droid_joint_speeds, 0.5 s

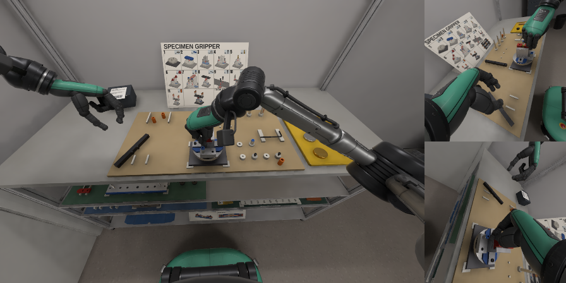R joints 66 35 -56 120 64 -77 0, 433 9 132, 13 -5 -99, 34 94 0, 0, tips 9 53 120, 19 37 120, 7 45 63, -10 43 56, -22 41 51. L joints 59 69 -36 98 109 -80 -16, 480 273 181, -25 -24 -94, -70 71 0, 26, tips 15 -26 124, 24 -67 126, 6 -68 125, -10 -40 66, -21 -39 59. Torso joints 226. Base. Head -3 40. Camera 148 -4 455, 66 -4 -75, -5 -100 1

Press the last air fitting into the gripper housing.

[-0.03, 0.27, 0.29, 0.04, 0.06, -0.11, 0.54, 0.91, -0.006, -0.077, 0.026, -0.014, 0.078, 0.027, 0.000, -0.002, 0.018, 0.000, -0.004, 0.015, 0.001, -0.003, 0.014, 0.00, 0.00, 0.00, 0.00, 0.00, 0.00, 0.00, 0.73, 0.000, 0.000, 0.000, 0.000, 0.000, 0.000, 0.000, 0.000, 0.000, 0.000, 0.000, 0.000, 0.000, 0.000, 0.000, 0.000, 0.000, 0.000, 0.000, 0.00, 0.00]
